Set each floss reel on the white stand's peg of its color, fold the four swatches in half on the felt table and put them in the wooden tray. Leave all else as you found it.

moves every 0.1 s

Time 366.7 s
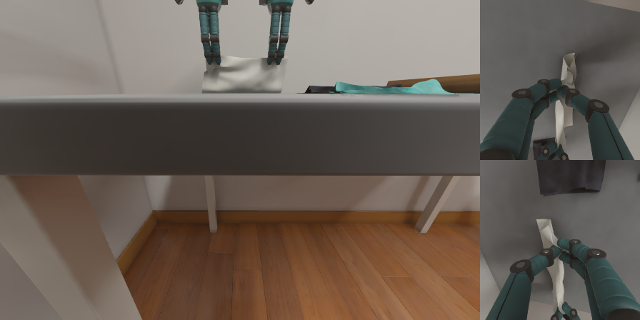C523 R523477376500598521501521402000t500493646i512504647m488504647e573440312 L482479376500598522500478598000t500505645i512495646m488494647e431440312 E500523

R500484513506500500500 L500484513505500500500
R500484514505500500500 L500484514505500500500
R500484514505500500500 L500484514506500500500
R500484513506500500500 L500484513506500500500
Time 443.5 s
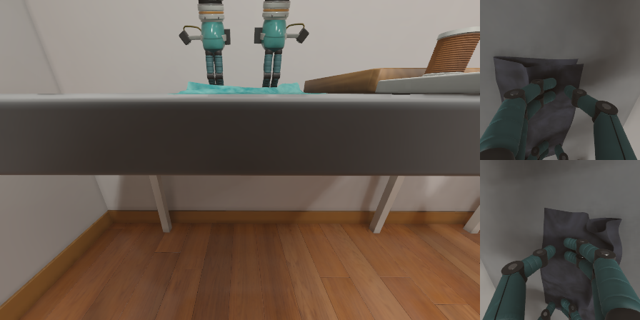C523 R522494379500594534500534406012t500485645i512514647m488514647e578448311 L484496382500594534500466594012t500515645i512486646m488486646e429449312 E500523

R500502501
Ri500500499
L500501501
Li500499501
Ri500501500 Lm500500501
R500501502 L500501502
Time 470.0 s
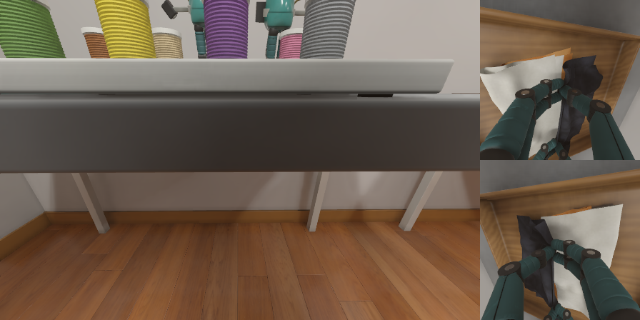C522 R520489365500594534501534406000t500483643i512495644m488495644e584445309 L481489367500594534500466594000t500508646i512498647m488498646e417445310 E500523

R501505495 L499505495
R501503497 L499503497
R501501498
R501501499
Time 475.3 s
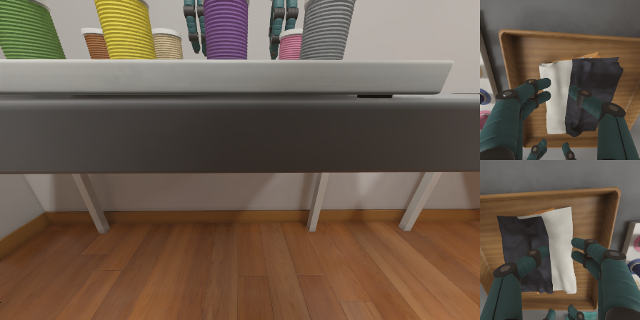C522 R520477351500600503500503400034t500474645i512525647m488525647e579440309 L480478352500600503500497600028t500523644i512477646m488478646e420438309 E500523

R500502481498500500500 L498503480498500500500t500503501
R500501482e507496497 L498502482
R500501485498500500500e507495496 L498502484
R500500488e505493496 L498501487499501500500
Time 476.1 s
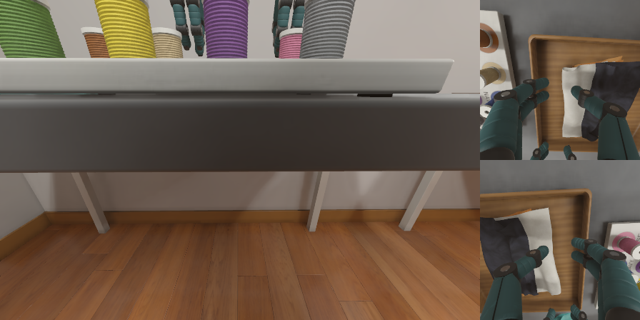C522 R520478341500600500500500400034t500474645i512525647m488525647e583437306 L479479341500600501500499600033t500526645i512475646m488475646e414438307 E500523

hold
hold
B500501500
B500503500
B500507500
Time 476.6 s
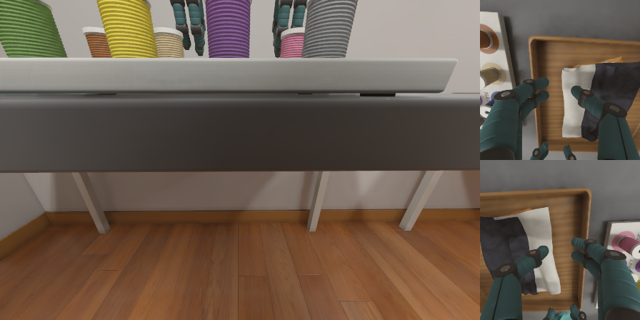C522 R520478341500600500500500400034t500474645i512525647m488525647e583437306 L479479341500600500500500600033t500526645i512475646m488475646e414437307 E500523

B500511500
B500514500
B500517500
B499521500
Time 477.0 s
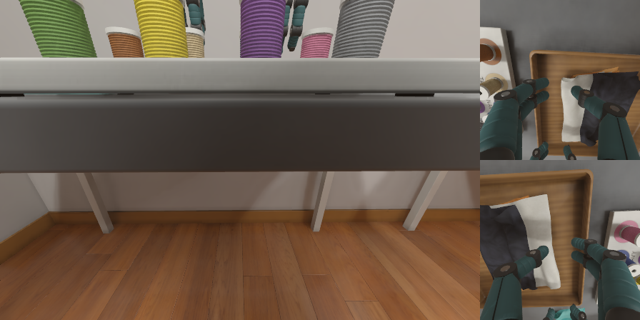C523 R521479337500600500500500400034t500474645i512525647m488525647e585438302 L480481338500600500501500600033t500526645i512475646m488475646e416439304 E500523

B499524500
B500526500
B500528500
B499531500
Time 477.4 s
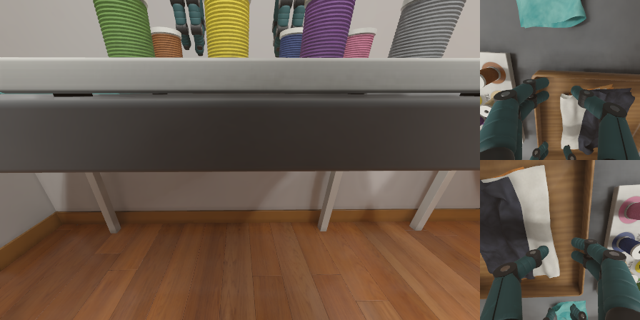C523 R518480343500600500500500400034t500474645i512525647m488525647e583439308 L477482343500600500500500600033t500526645i512475646m488475646e415440309 E500523

B499534500
B499535500
B500536500
B500537500
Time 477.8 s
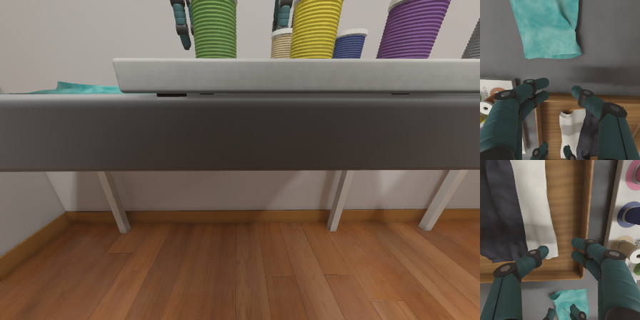C523 R518479340500600500502500400034t500474645i512525647m488525647e584438306 L477481340500600500499500600033t500526645i512475646m488475646e415439305 E500523

B499538500
B499539500
B499539501
B500538501
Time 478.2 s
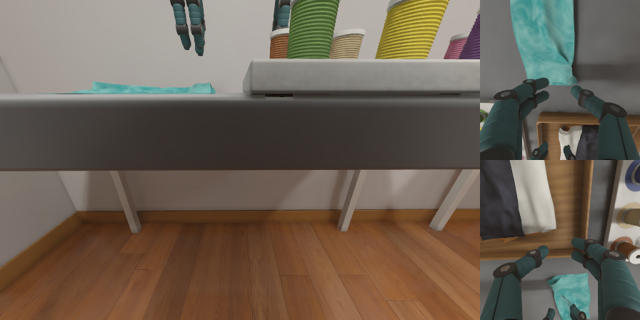C523 R517480341500600500500500400034t500474645i512525647m488525647e581439306 L476482341500600500500500600033t500526645i512475646m488475646e412440307 E500523

B500538500
B499537499
B499536500
B499535500
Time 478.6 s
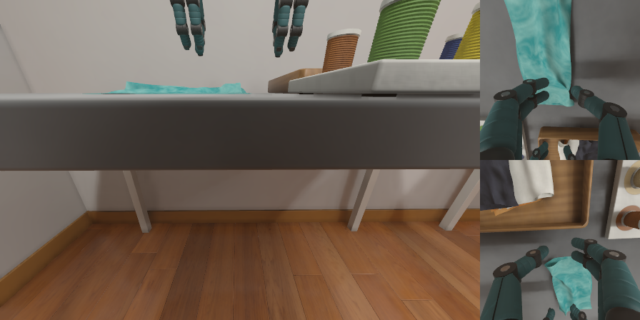C523 R514479341500600500501500400034t500474645i512525647m488525647e580438307 L473481341500600500500500600033t500526645i512475646m488475646e411439307 E500523

B500533500
B500530500
B500527500
B499525500
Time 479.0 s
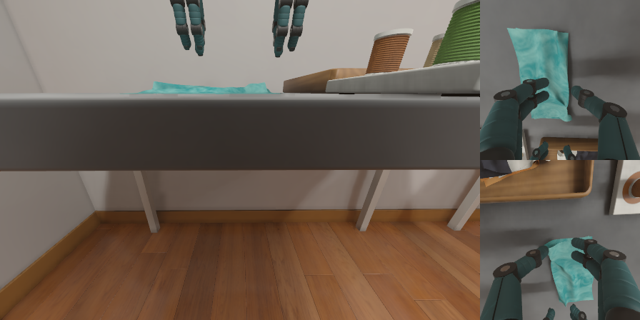C523 R519476341500600500500500400034t500474645i512525647m488525647e584435306 L478477341500600500500500600033t500526645i512475646m488475646e415435307 E500523

B499523500
B500520500
B500516500
B500512500
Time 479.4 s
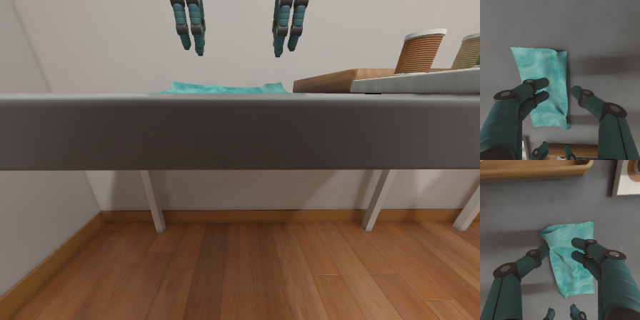C523 R520479341500600500501500400034t500474645i512525647m488525647e584437306 L479480340500600500500500600033t500526645i512475646m488475646e415438306 E500523

B500509500
B500506500
hold
hold
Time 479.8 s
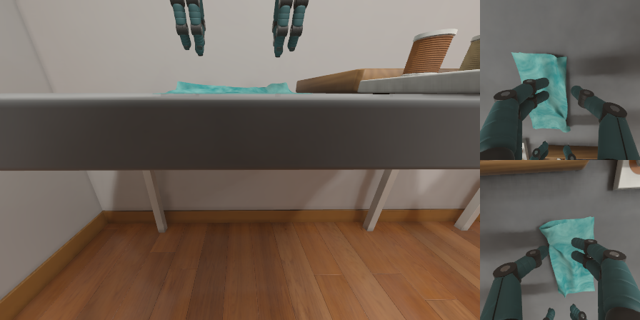C523 R520479339500600500500500400034t500474645i512525647m488525647e583438304 L479481340500600500501500600033t500526645i512475646m488475646e415439306 E500523

hold
R500502502500499500500 L500503500500499500500
R500505504 L498506500
R500508505500498500500 L498509500500498500500
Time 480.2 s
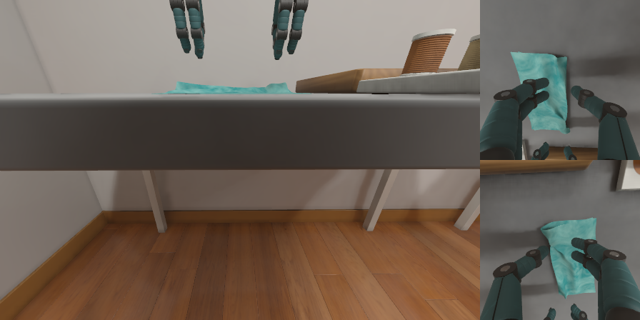C523 R520481341500600500501500400034t500474645i512525647m488525647e583439305 L478483340500600500500500600033t500526645i512475646m488475646e414440306 E500523

R500511507500497500500 L498511500500497500500
R500513508500496500500 L498514499500496500500
R500513509501496500500 L497515499500496500500
R500514508501497500500 L498515500500496500500
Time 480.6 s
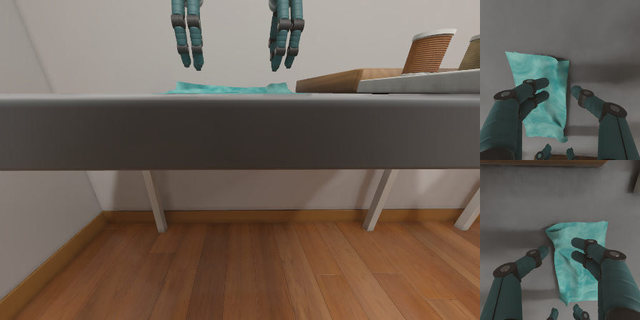C523 R520486344500600501506501400034t500474645i512525647m488525647e583442306 L478488339500600501494499600033t500526645i512475646m488475646e412442306 E500523

R500515505500497500500 L499515500500497500500
R500516502 L499516500500498500500
R500516501 L500515500
R500515500 L500513500
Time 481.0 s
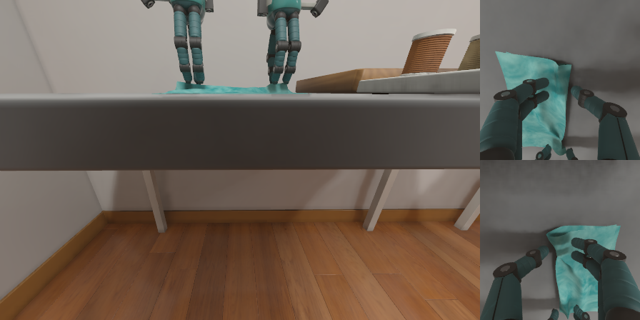C523 R520493345500600501508501400034t500474645i512525647m488525647e583445307 L477495339500600500491500600033t500526645i512475646m488475646e411445307 E500523

R500512500 L500511500
R500508500 L500508500
R500505500 L500505500
hold
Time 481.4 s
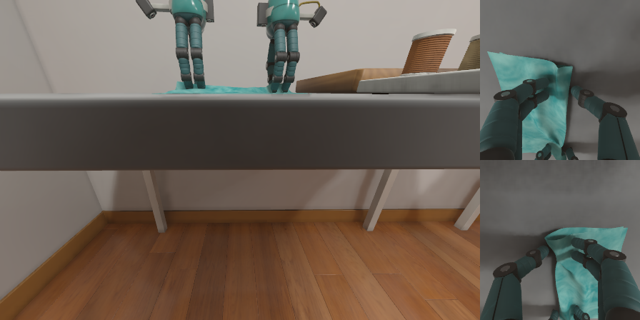C523 R520497345500600501508501400034t500474645i512525647m488525647e583447307 L477498339500600501491499600033t500526645i512475646m488475646e411447307 E500523

hold
R500500500 L500500500
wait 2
R500501500 L500501500
L500502500
R500502500 L500502500
L500502500
hold
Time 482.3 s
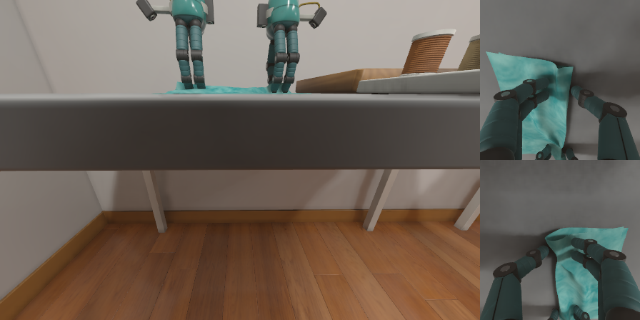C523 R520497345500600501508501400034t500474645i512525647m488525646e583447307 L477499339500600501492499600033t500526645i512475646m488475646e410447307 E500523

L500502501
hold
hold
Rt500504500i500496500m500496500 Lt500496500i500503500m500503500
Rt500505500i500495500m500495500 Li500504500m500504500
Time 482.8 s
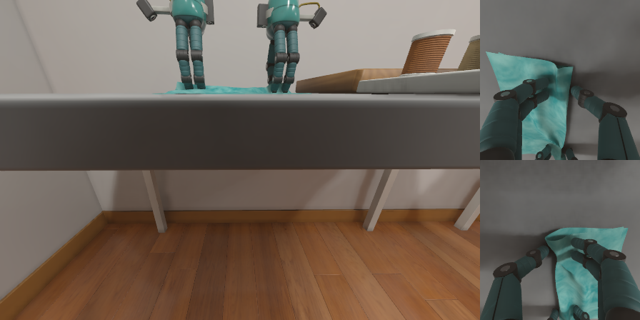C523 R520497345500600501508501400033t500475645i512524646m488524646e583447307 L477499340500600500492500600033t500525645i512475646m488476646e411447307 E500523

Rt500505500 L500502501t500495500
Rt500505500i500495500m500495500 L500502502t500496500i500504500m500504500
Rt500505500i500495500m500495500 L500502503t500496500i500504500m500504500
R500502502t500505500i500495500 Lt500496500m500504500
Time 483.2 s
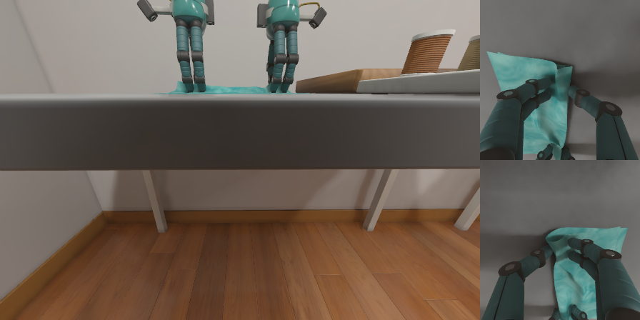C523 R520497345500600501508500400023t500480645i512520647m488520646e583447307 L477499340500600500492500600024t500520645i512479646m488479646e411448307 E500523

Rt500505500i500495500m500495500 L499502502t500496500i500504500m500504500
Rt500505500i500495500m500495500 L499502503t500496500m500504500
Rt500505500i500495500 Lt500496500i500504500m500504500
Rt500505500i500495500m500495500 L500502502t500496500i500504500m500504500
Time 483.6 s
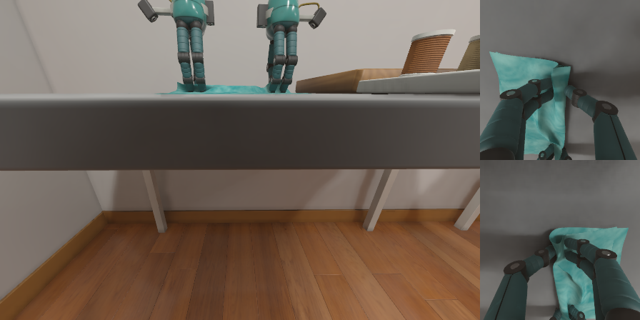C523 R520497345500600501508501400010t500487645i512514647m488515646e583447307 L477499340500600500492500600015t500515645i512483646m488483646e411448307 E500523

Rt500505500i500495500m500495500 L499502503t500496500m500504500
Rt500505500i500495500m500495500 L499502503t500496500i500504500m500504500
R500502502t500505500i500495500m500495500 Lt500496500m500504500
Rt500506500i500495500m500495500 L500502502t500495500i500504500m500504500
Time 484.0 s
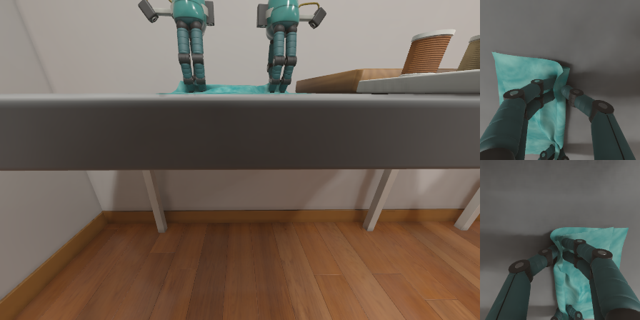C523 R520497346500600501508501400002t500491646i512510647m488511647e583447307 L477499341500600500492500600007t500510645i512487646m488486646e411448307 E500523

Rt500507499i500494500m500494500 Lt500495500m500504500
Rt500502499i500494500m500494500 Lt500495500i500504500m500504500
Ri500493499m500493499 Lt500495500i500504500m500504500
Rt500509496i500494497m500495497 Lt500494499i500504500m500505500
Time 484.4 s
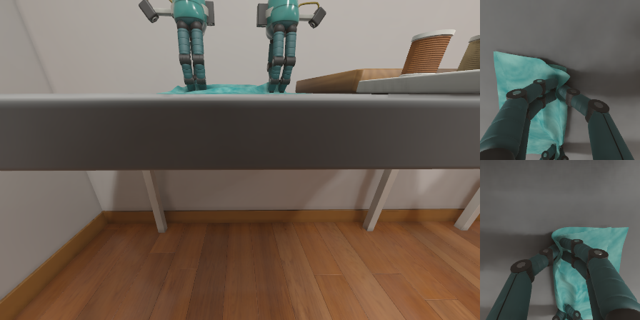C523 R520496346500600501508501400000t500491647i512507648m488507648e583447307 L477499341500600501491499600000t500506646i512489647m488489647e411448308 E500523

Rt500518492i500489495m500490495 Lt500495499i500505500m500505500
Rt500525487i500484491m500485492 Lt500498499i500506500m500506500
Rt500525486i500483491m500484492 Lm500502500
Lt500491496i500505497m500506497
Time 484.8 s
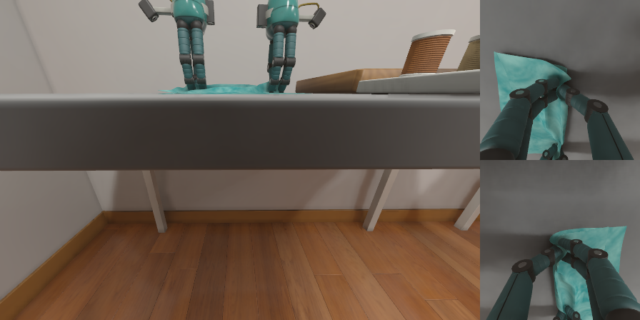C523 R520497346500600501508501400000t500495646i512506647m488506647e583447307 L477498341500600501492499600000t500507647i512491648m488491648e411448308 E500523

Rm500484492 Lt500482492i500511495m500512495
L499503501t500476487i500516492m500517492
Lt500476486i500518492m500517492
hold
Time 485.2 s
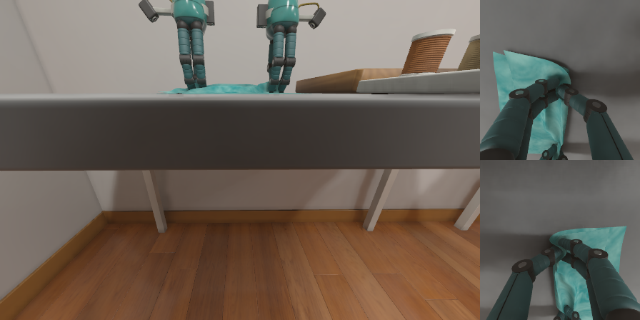C523 R520497346500600501508501400000t500495646i512505647m488506646e583447307 L477499341500600501491499600000t500504646i512491647m488492647e411448307 E500523

Li500517492
hold
hold
R500501500 L499502500
L499501500
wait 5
R500499499 L500498500
R500496499 L500496499501500500500
R501492498501500500500 L500492499
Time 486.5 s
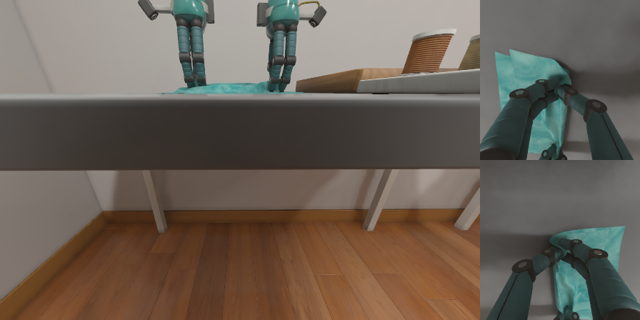C523 R520496345500600501508501400000t500495646i512505647m488506646e583447307 L477498341500600501491499600000t500504646i512492646m488492647e411447307 E500523

R501489498 L499489498501501500500
R500487497502501501500 L500486498501501500500
R500485497 L500484498502501500500
R501482496501501500500 L500481498
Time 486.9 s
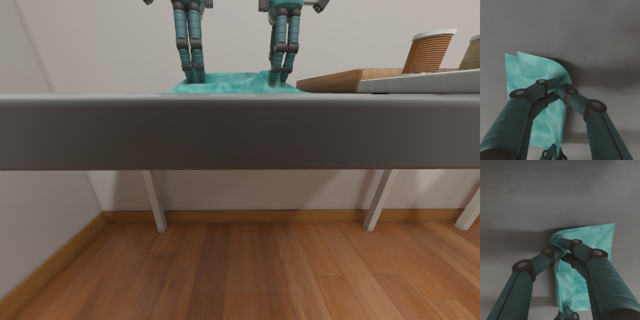C523 R520490344499600503507503400000t500495646i512505647m488506646e584444306 L477492340500600503493497600000t500504646i512492646m488492647e411444306 E500523

R500479496502501500500 L500479497502501501500
R500478496502501500500 L500477498
R501479497502501500500 L500477498502501500500
R501479498502501500500 L500478499502501500500
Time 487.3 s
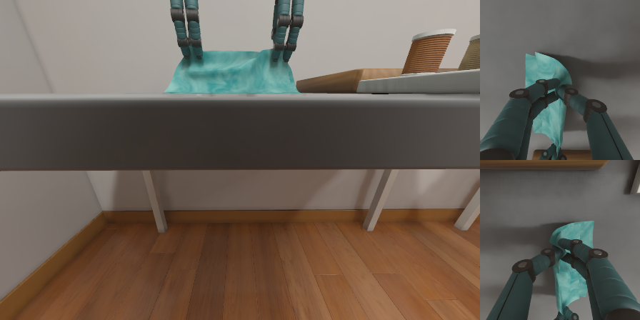C523 R520481343500600506506506400000t500495646i512505647m488506646e584440304 L477482340500600506494494600000t500504646i512492646m488492647e411440305 E500523

R500478498502501500500 L500478499502501500500
R500478498502501500500 L500478500502501500500
R500479499502501500500 L500478502502501500500
R500479502502501500500 L500478504502501500500
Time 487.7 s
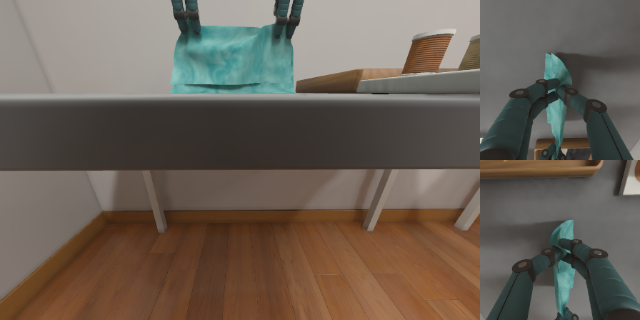C523 R520472342499600509505509401000t500495646i512505647m488506646e584435303 L477473340500600509495491599000t500504646i512492646m488492647e413436304 E500523

R500479504502501500500 L500479506502501500500
R500480507502501500500 L499481509502501501500
R500481509502501500500 L500482512502501501500e508485496
R499482512502501500500 L500483514502501500500e508481494
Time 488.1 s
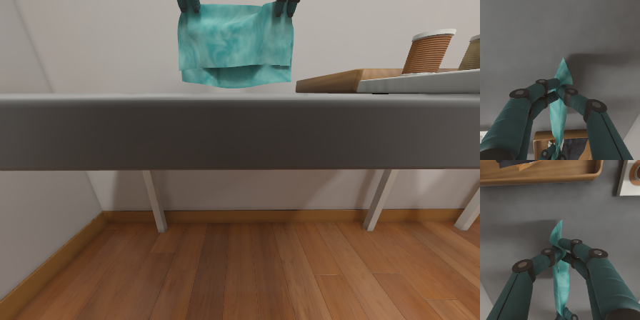C523 R521464344500599512503512401000t500495646i512505647m488506646e581432302 L477465343499599512497488599000t500504646i512492646m488492647e416431303 E500523

R499484514502501500500 L500484515503501500500
R500485515502501500500 L500486517502501500500
R500487516502501500500 L500488517502501500500
R500489515502501500500 L500489515502501500500
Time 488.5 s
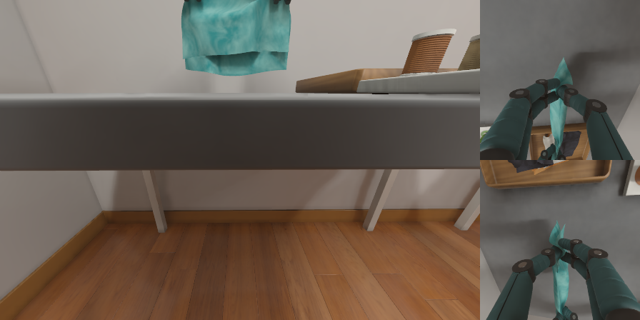C523 R521456351500599514501514401000t500495646i512505647m488506646e576429303 L477458351500599515498485599000t500504646i512492646m488492647e420427303 E500523

R500490512502501500500 L500490513502501500500
R500492510502501500500 L500492510
R500494508502501500500 L500494508
R500495506 L500496506501500500500
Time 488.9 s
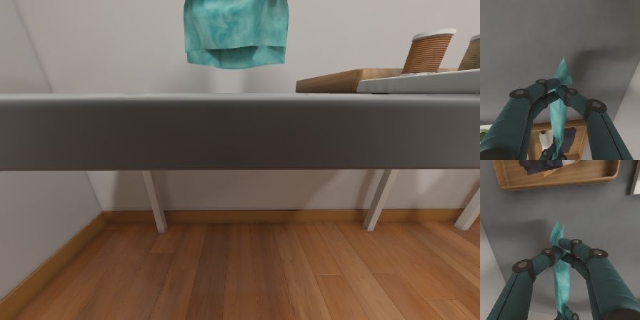C523 R521453356500599517500517401000t500495646i512505647m488506646e572427303 L477454356500599516499484599000t500504646i512492646m488492647e424426303 E500523

R500496504501500500500 L500497504502501500500
hold
L500499501
hold
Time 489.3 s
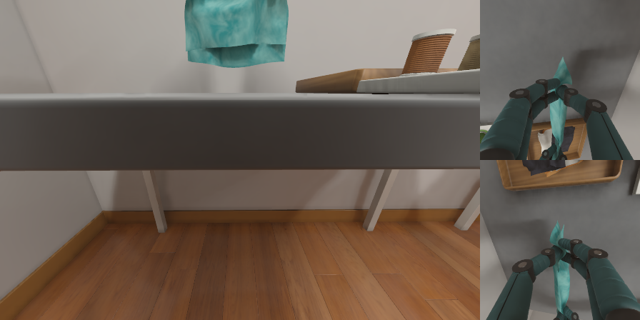C523 R520452357500598518500518402000t500495646i512505647m488506646e571427303 L477453357500598518500482598000t500504646i512492646m488492647e424425303 E500523

hold
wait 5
B500499500
B500496500
L500500500 B500492500
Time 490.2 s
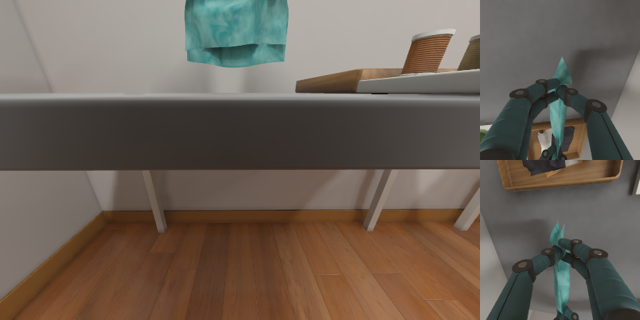C523 R521452357500598518500518402000t500495646i512505647m488506646e572427303 L477453357500598518500482598000t500504646i512492646m488492647e425425303 E500523

B500488500
B500484500
B500481501
B501478501
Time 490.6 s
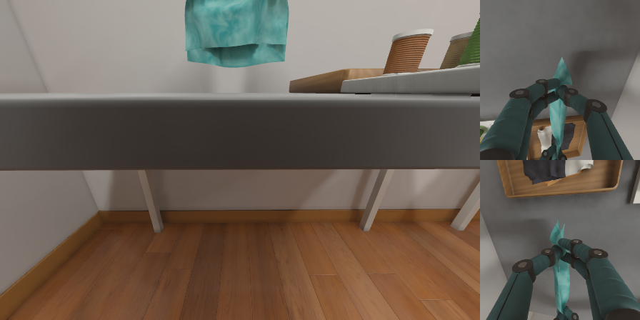C523 R523450358500598518502518402000t500495646i512505647m488506646e575425304 L480452357500598518499482598000t500504646i512492646m488492647e428424302 E500523

B501476500
B500474500
B500471500
B500468501
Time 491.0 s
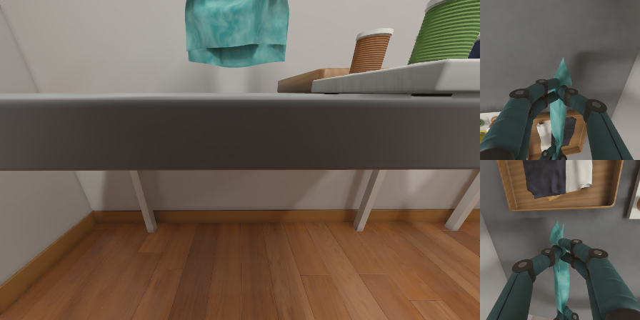C522 R519444361500598518502518402000t500495646i512505647m488506646e573419308 L476445361500598518499482598000t500504646i512492646m488492647e425418306 E500523

B501466501
B501465501
B500464500
B500463500
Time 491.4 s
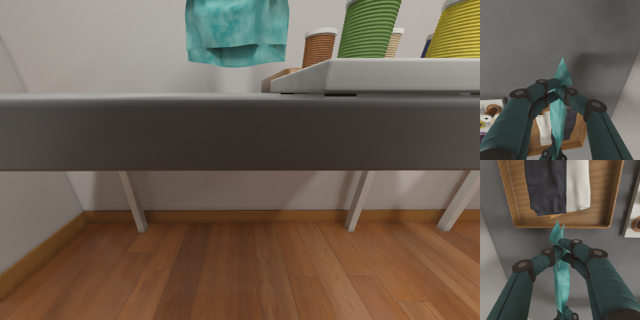C523 R525447363500598518501518402000t500495646i512505647m488506646e576422309 L481448363500598518499482598000t500504646i512492646m488492647e429421308 E500523

B501462501
B501461501
B500461501
B500461500
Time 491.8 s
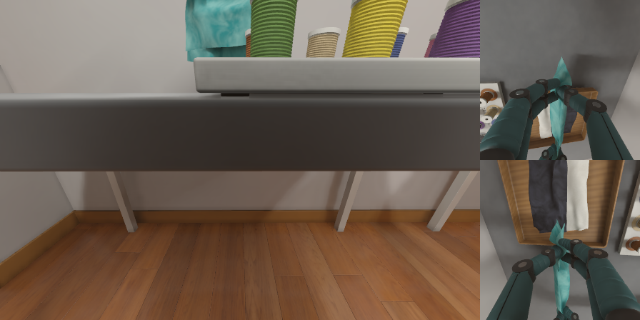C523 R520449359500598518501518402000t500495646i512505647m488506646e573424305 L477451359500598518499482598000t500504646i512492646m488492647e426423304 E500523

B501462500
B501463501
B500464501
B500464501
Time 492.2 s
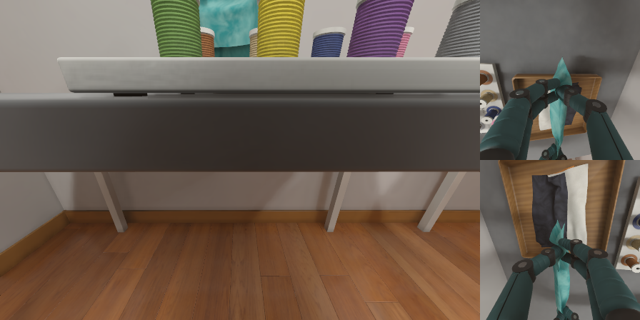C523 R524451359499598518502518402000t500495646i512505647m488506646e576426305 L481453358500598518499482598000t500504646i512492646m488492647e429425303 E500523

B500466500
B501469500
B501471500
B500473501
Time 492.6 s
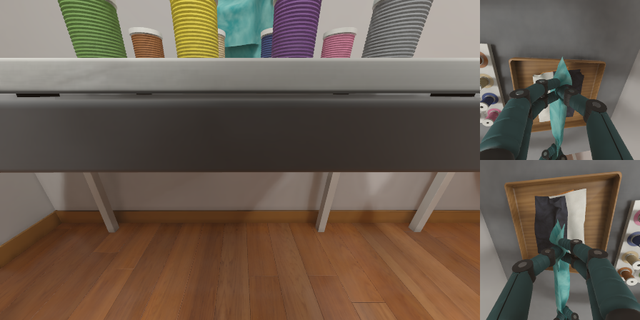C523 R522447361499598518502518402000t500495646i512505647m488506646e575422309 L478448361500598518498482598000t500504646i512492646m488492647e428421306 E500523

B500476501
B500479500
B500482500
B500485500
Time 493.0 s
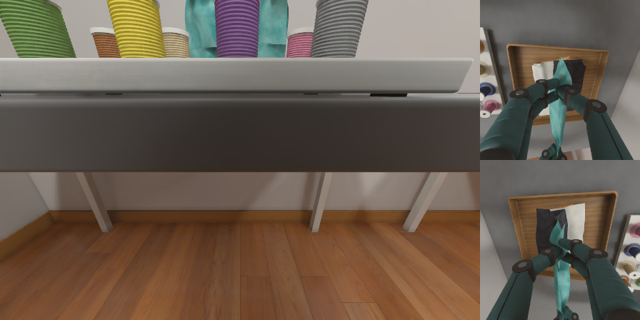C522 R521450359500598518501518402000t500495646i512505647m488506646e572425305 L478451359500598518500482598000t500504646i512492646m488492647e425424304 E500523

B501488500
B501492500
B500495500
hold
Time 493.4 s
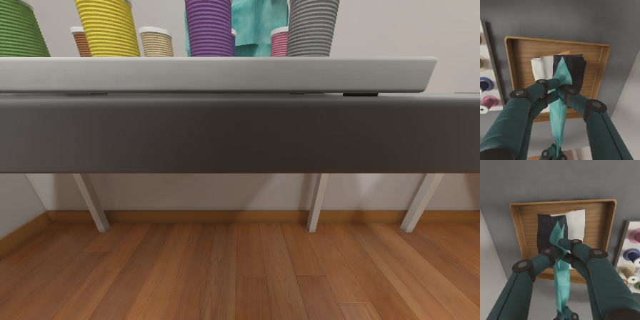C523 R519449357499598518501518402000t500495646i512505647m488506646e571424304 L476450357500598518499482598000t500504646i512492646m488492647e424423303 E500523

hold
hold
hold
hold
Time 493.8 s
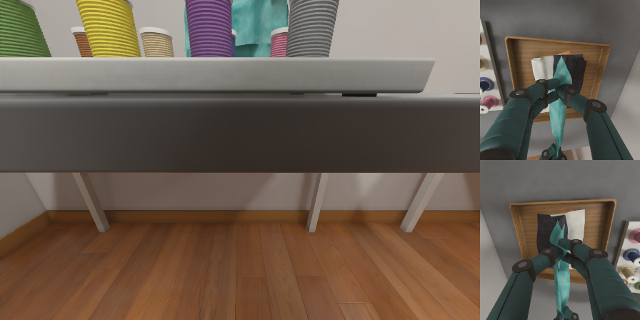C523 R519449357500598518501518402000t500495646i512505647m488506646e571424304 L476450357500598518499482598000t500504646i512492646m488492647e424423303 E500523

hold
hold
hold
hold
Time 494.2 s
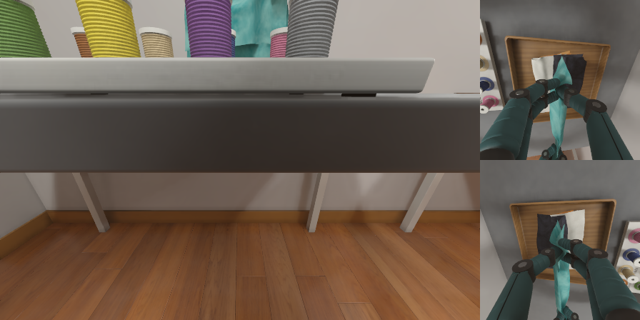C523 R519450359499598518502518402000t500495646i512505647m488506646e571425306 L476451359500598518498482598000t500504646i512492646m488492647e424423303 E500523

hold
hold
hold
hold
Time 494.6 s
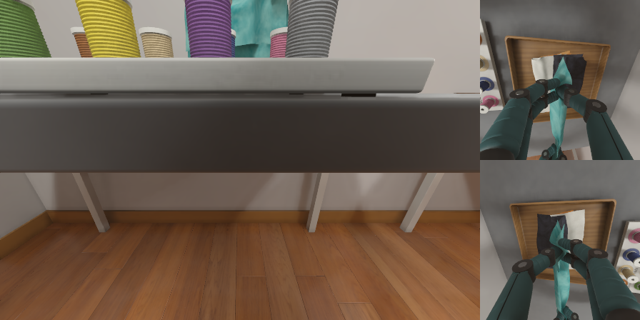C523 R519450359499598518502518402000t500495646i512505647m488506646e571425306 L476451359500598518498482598000t500504646i512492646m488492647e424423303 E500523

hold
hold
hold
hold
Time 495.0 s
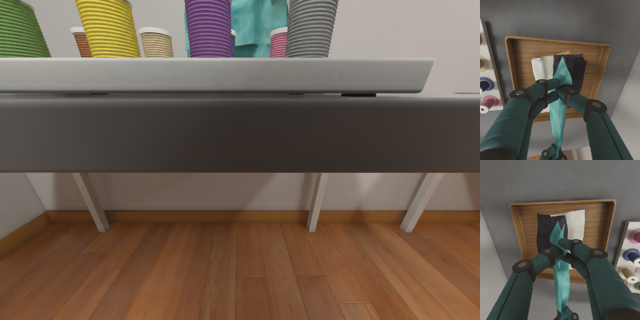C523 R519450359499598518502518402000t500495646i512505647m488506646e571425306 L476451359500598518498482598000t500504646i512492646m488492647e424423303 E500523

hold
R500500498 L500500498
R500501496 L500501496
R500502494 L500501494
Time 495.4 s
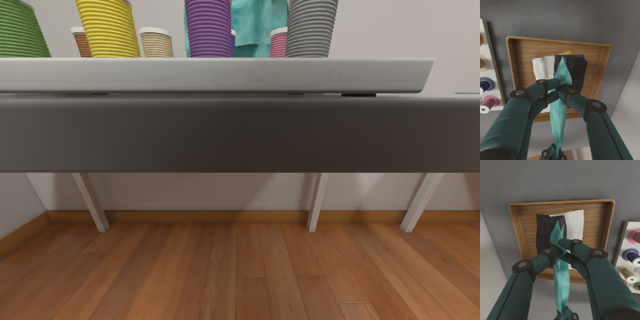C523 R519450358499598518502518402000t500495646i512505647m488506646e572425306 L476451357500598518498482598000t500504646i512492646m488492647e424423303 E500523

R500502492499500500500 L500502492
R500502490 L499503490499500500500
R499503488 L499503489
R499503487499500500500 L499503488499500500500
